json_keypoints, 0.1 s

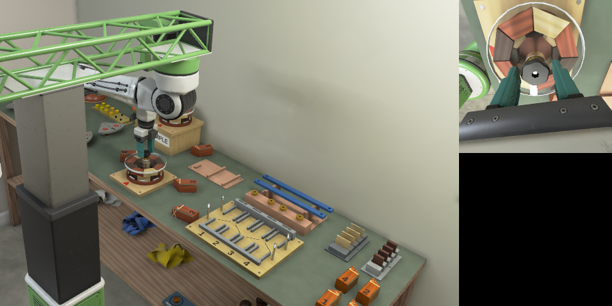R 532 362 135, 0 0 -100, 99 12 0, 51. Base. Camera -645 -992 1126, 70 54 -48, 65 -76 10
{"arm": {"points": [531.9, 362.1, 255.3, 496.8, 357.8, 135.3, 567.1, 366.4, 135.3]}, "base": [0.0, 0.0, 0.000]}

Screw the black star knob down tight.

{"arm": {"points": [532.0, 363.3, 255.0, 502.8, 343.2, 135.0, 561.2, 383.3, 135.0]}, "base": [0.0, -0.1, 0.000]}
